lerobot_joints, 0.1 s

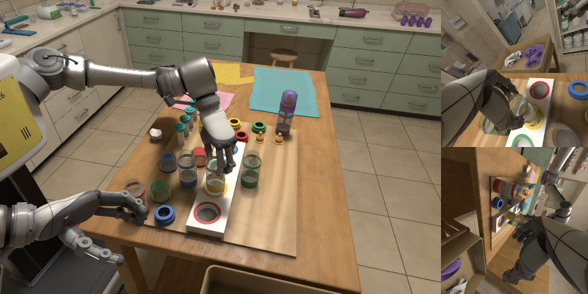R joints 72 81 -73 136 38 -27 -22, 619 -150 1052, 90 10 -42, -18 97 -16, 78, tips 11 4 134, 25 98 136, 6 98 135, -11 99 131. L joints 61 48 -36 110 66 -83 26, 683 147 996, 0 0 -100, -80 60 0, 46, tips 13 -18 134, 26 -80 135, 7 -80 135, -11 -47 60. Torso joints 627. Base. Camera 858 -357 1499, -24 73 -64, 94 33 2
{"right_j1.pos": 72.2, "right_j2.pos": 80.9, "right_j3.pos": -72.9, "right_j4.pos": 136.4, "right_j5.pos": 38.5, "right_j6.pos": -27.3, "right_j7.pos": -22.2, "right_grip.pos": 75, "right_thumb_x.pos": 11.0, "right_thumb_y.pos": 4.2, "right_thumb_z.pos": 133.9, "right_index_x.pos": 24.6, "right_index_y.pos": 98.1, "right_index_z.pos": 135.5, "right_middle_x.pos": 6.4, "right_middle_y.pos": 98.4, "right_middle_z.pos": 135.3, "right_ring_x.pos": -11.2, "right_ring_y.pos": 98.8, "right_ring_z.pos": 131.3, "left_j1.pos": 60.7, "left_j2.pos": 47.8, "left_j3.pos": -35.9, "left_j4.pos": 109.6, "left_j5.pos": 65.8, "left_j6.pos": -83.4, "left_j7.pos": 25.6, "left_grip.pos": 44, "left_thumb_x.pos": 13.3, "left_thumb_y.pos": -18.4, "left_thumb_z.pos": 133.8, "left_index_x.pos": 26.1, "left_index_y.pos": -80.2, "left_index_z.pos": 135.1, "left_middle_x.pos": 6.7, "left_middle_y.pos": -80.2, "left_middle_z.pos": 135.0, "left_ring_x.pos": -10.9, "left_ring_y.pos": -47.0, "left_ring_z.pos": 60.3, "t1.pos": 626.7, "forward.pos": 0.0, "left.pos": 0.0, "turn_left.pos": 0.0}

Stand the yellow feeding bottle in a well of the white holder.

{"right_j1.pos": 72.2, "right_j2.pos": 80.9, "right_j3.pos": -72.9, "right_j4.pos": 136.4, "right_j5.pos": 38.5, "right_j6.pos": -27.4, "right_j7.pos": -22.2, "right_grip.pos": 75, "right_thumb_x.pos": 11.4, "right_thumb_y.pos": 3.8, "right_thumb_z.pos": 133.9, "right_index_x.pos": 24.5, "right_index_y.pos": 97.4, "right_index_z.pos": 135.6, "right_middle_x.pos": 6.4, "right_middle_y.pos": 97.6, "right_middle_z.pos": 135.3, "right_ring_x.pos": -11.3, "right_ring_y.pos": 99.1, "right_ring_z.pos": 131.3, "left_j1.pos": 60.2, "left_j2.pos": 47.7, "left_j3.pos": -36.1, "left_j4.pos": 109.8, "left_j5.pos": 65.3, "left_j6.pos": -83.1, "left_j7.pos": 25.8, "left_grip.pos": 30, "left_thumb_x.pos": 14.8, "left_thumb_y.pos": -38.9, "left_thumb_z.pos": 129.7, "left_index_x.pos": 24.9, "left_index_y.pos": -69.6, "left_index_z.pos": 133.2, "left_middle_x.pos": 6.4, "left_middle_y.pos": -69.6, "left_middle_z.pos": 132.1, "left_ring_x.pos": -10.9, "left_ring_y.pos": -47.2, "left_ring_z.pos": 60.2, "t1.pos": 626.7, "forward.pos": 0.0, "left.pos": 0.0, "turn_left.pos": 0.0}
